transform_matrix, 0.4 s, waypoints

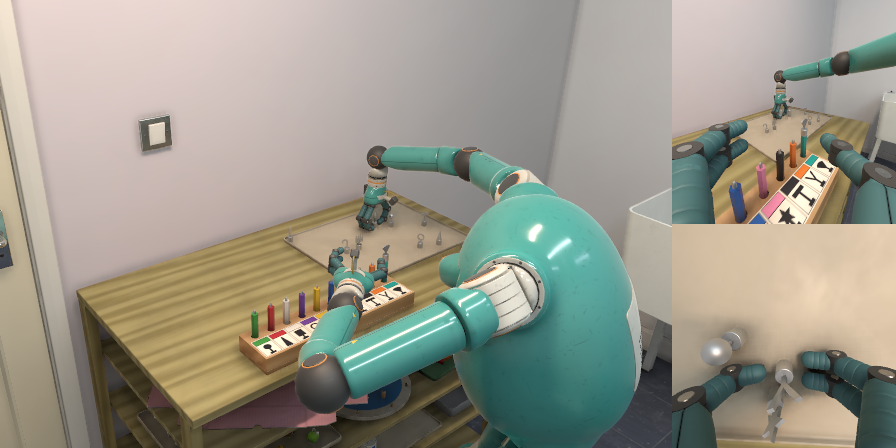R 498 -594 3, 1 0 -100, 39 92 0, 33, tips 0 -26 129, 12 24 130, -12 24 130. L 384 -70 185, 18 -98 -5, -98 -17 -7, 79, tips 0 49 146, 12 -48 147, -12 -48 147. Base. Camera -15 1279 977, 29 -85 -45, -94 -34 3
right matrix: -0.922 0.388 0.008 0.498 0.388 0.922 0.002 -0.594 -0.006 0.005 -1.000 0.003; gripper: 0.033; thumb: 0.000 -0.026 0.129; index: 0.012 0.024 0.130; middle: -0.012 0.024 0.130
left matrix: -0.057 -0.983 0.176 0.384 -0.059 -0.172 -0.983 -0.070 0.997 -0.066 -0.048 0.185; gripper: 0.079; thumb: 0.000 0.049 0.146; index: 0.012 -0.048 0.147; middle: -0.012 -0.048 0.147
base: 0.000 0.000 0.000

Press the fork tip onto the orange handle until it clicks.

right matrix: -0.918 0.396 0.006 0.499 0.396 0.918 0.004 -0.595 -0.004 0.006 -1.000 0.006; gripper: 0.006; thumb: 0.000 -0.012 0.130; index: 0.012 0.010 0.131; middle: -0.012 0.010 0.131
left matrix: -0.056 -0.982 0.181 0.386 -0.059 -0.177 -0.982 -0.071 0.997 -0.066 -0.048 0.185; thumb: 0.000 0.049 0.145
